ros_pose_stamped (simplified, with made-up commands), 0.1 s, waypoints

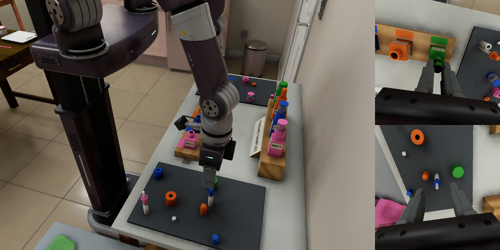R 456 -326 123, -1 0 -100, 2 100 0, 50. L 348 136 111, 0 0 -100, 1 100 0, 18. Base. Camera 524 -780 646, -22 75 -62, 96 29 1
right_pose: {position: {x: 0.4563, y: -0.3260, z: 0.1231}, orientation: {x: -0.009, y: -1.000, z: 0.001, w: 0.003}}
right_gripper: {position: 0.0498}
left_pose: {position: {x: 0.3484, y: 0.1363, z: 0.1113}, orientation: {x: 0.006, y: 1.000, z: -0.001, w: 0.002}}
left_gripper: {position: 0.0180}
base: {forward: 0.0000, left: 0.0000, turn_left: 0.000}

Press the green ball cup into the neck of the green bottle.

right_pose: {position: {x: 0.4560, y: -0.3264, z: 0.1229}, orientation: {x: -0.005, y: -1.000, z: 0.003, w: -0.001}}
right_gripper: {position: 0.0505}
left_pose: {position: {x: 0.3491, y: 0.1354, z: 0.1122}, orientation: {x: 0.000, y: 1.000, z: 0.001, w: 0.002}}
left_gripper: {position: 0.0101}
base: {forward: -0.0005, left: 0.0000, turn_left: 0.000}
